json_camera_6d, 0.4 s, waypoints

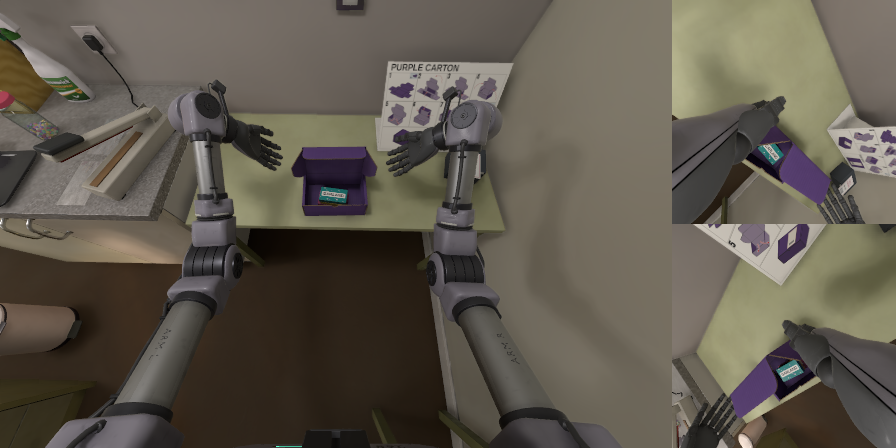R 129 -210 611, -98 5 19, 19 7 98, 29, tips 56 104 74, 30 143 97, 5 153 102, -20 145 97, -44 122 85. L -138 -233 619, 98 1 21, 21 -9 -97, 30, tips 56 -103 74, 30 -143 97, 5 -153 102, -20 -144 97, -44 -122 85. Base. Head 0 66. Camera 1511, 0 -41 -91
{"right": {"position": [0.129, -0.210, 0.611], "rotation": [-0.033, -0.997, 0.075, 0.191, 0.067, 0.979], "gripper": 0.029, "thumb": [0.056, 0.104, 0.074], "index": [0.030, 0.143, 0.097], "middle": [0.005, 0.153, 0.102], "ring": [-0.020, 0.145, 0.097], "little": [-0.044, 0.122, 0.085]}, "left": {"position": [-0.138, -0.233, 0.619], "rotation": [-0.013, -0.996, 0.085, 0.213, -0.086, -0.973], "gripper": 0.030, "thumb": [0.056, -0.103, 0.074], "index": [0.030, -0.143, 0.097], "middle": [0.005, -0.153, 0.102], "ring": [-0.020, -0.144, 0.097], "little": [-0.044, -0.122, 0.085]}, "base": [0.000, 0.000, 0.000], "head": [-0.001, 1.151]}

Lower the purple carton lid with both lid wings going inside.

{"right": {"position": [0.125, -0.239, 0.620], "rotation": [-0.014, -0.995, 0.103, 0.205, 0.098, 0.974], "gripper": 0.029, "thumb": [0.056, 0.104, 0.074], "index": [0.030, 0.142, 0.098], "middle": [0.005, 0.153, 0.102], "ring": [-0.020, 0.145, 0.097], "little": [-0.044, 0.122, 0.085]}, "left": {"position": [-0.138, -0.236, 0.619], "rotation": [-0.013, -0.994, 0.106, 0.214, -0.107, -0.971], "gripper": 0.030, "thumb": [0.056, -0.104, 0.075], "index": [0.030, -0.143, 0.097], "middle": [0.005, -0.153, 0.102], "ring": [-0.020, -0.144, 0.097], "little": [-0.044, -0.122, 0.085]}, "base": [0.000, 0.000, 0.000], "head": [-0.001, 1.151]}
